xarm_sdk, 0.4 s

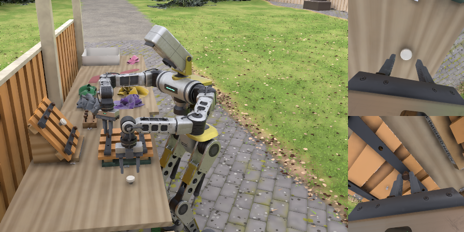R 478 -41 104, 2 0 -100, 52 -85 1, 18. L 551 299 68, 0 0 -100, -88 48 0, 55. Base. Camera 1168 1409 818, -56 -74 -37, -80 61 1
right.set_servo_cartesian([478.1, -40.7, 103.9, 179.2, -1.2, 31.3])
right.set_gripper_position(143)
left.set_servo_cartesian([550.7, 298.5, 68.3, -179.9, 0.1, -118.7])
left.set_gripper_position(426)
base.move(0.0, 0.0, 0.0)

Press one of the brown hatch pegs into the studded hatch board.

right.set_servo_cartesian([478.3, -40.6, 77.6, 179.2, -1.1, 31.3])
right.set_gripper_position(1)
left.set_servo_cartesian([551.0, 298.6, 68.3, -179.8, -0.1, -118.7])
